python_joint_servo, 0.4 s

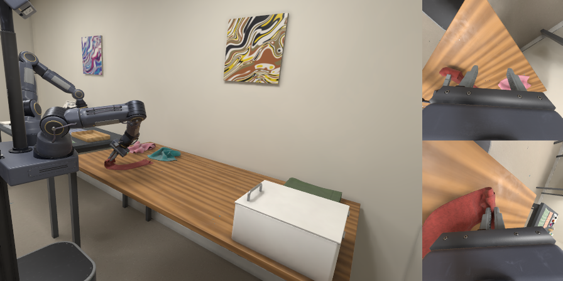R joints 30 69 41 98 -35 48 -2, 404 -45 61, -31 54 -78, -39 68 62, 7. L joints 48 21 44 116 -35 41 -30, 421 262 212, 18 -18 -97, 70 71 0, 66. Torso joints 592. Base. Camera -351 -1351 550, 79 57 -23, 60 -80 8
right.servo_j([0.519, 1.203, 0.709, 1.712, -0.614, 0.830, -0.028])
right.gripper.move(0.007)
left.servo_j([0.845, 0.364, 0.766, 2.030, -0.606, 0.718, -0.516])
left.gripper.move(0.066)
torso.move(0.592)
base.move(0.000, 0.000, 0.000)

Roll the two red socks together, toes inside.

right.servo_j([0.664, 1.354, 0.803, 1.569, -0.482, 1.012, -0.236])
right.gripper.move(0.005)
left.servo_j([0.844, 0.364, 0.765, 2.030, -0.607, 0.718, -0.516])
